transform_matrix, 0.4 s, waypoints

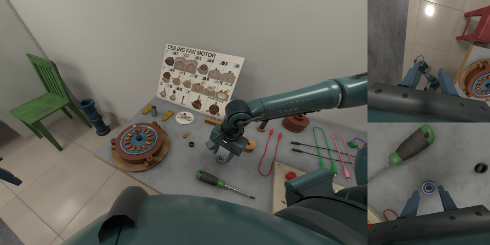R 325 -253 42, 0 0 -100, 86 50 0, 45. L 331 328 182, 1 0 -100, 70 -71 1, 46. Base. Head -18 46. Camera 106 -26 505, 66 -22 -72, -32 -95 0
right matrix: -0.504 0.864 0.000 0.325 0.864 0.504 0.005 -0.253 0.004 0.002 -1.000 0.042; gripper: 0.045
left matrix: 0.711 0.703 0.005 0.331 0.703 -0.711 -0.003 0.328 0.001 0.006 -1.000 0.182; gripper: 0.046
base: 0.000 0.000 0.000
head: -0.321 0.798

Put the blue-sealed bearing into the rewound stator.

right matrix: -0.504 0.864 -0.001 0.326 0.864 0.504 0.002 -0.253 0.002 0.001 -1.000 0.015
left matrix: 0.711 0.703 0.005 0.331 0.703 -0.711 -0.003 0.327 0.002 0.006 -1.000 0.182
